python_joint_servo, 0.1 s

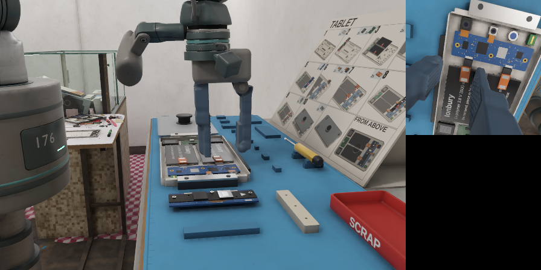R joints 16 41 101 2 37 -124, 576 -154 50, 3 1 -100, -96 -28 -3, 40. Torso joints 246. Base. Camera 675 -641 203, -21 94 -26, 98 22 0
arm.servo_j([0.284, 0.719, 1.761, 0.035, 0.637, -2.168])
arm.gripper.move(0.040)
torso.move(0.246)
base.move(0.000, 0.000, 0.000)

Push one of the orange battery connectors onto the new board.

arm.servo_j([0.271, 0.729, 1.747, 0.004, 0.644, -2.165])
